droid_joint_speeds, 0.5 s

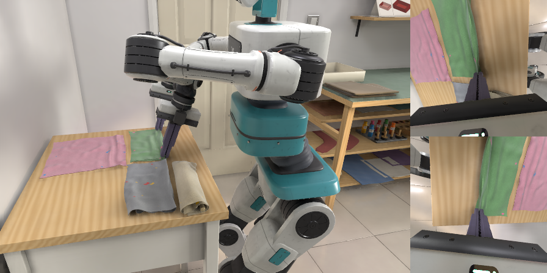R joints 74 70 -87 135 -116 77 -31, 385 -252 821, 28 4 -96, 95 14 29, 2. L joints 98 1 -108 115 72 -81 36, 352 -29 820, 34 5 -94, -93 -14 -34, 2. Torso joints 304. Base. Camera 292 841 1270, -7 -91 -41, -100 8 0

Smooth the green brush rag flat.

[0.05, 0.00, 0.05, 0.01, 0.16, 0.09, -0.03, 1.00, 0.03, -0.01, 0.06, 0.07, 0.05, -0.05, 0.05, 1.00, 0.000, 0.000, 0.000, 0.000]
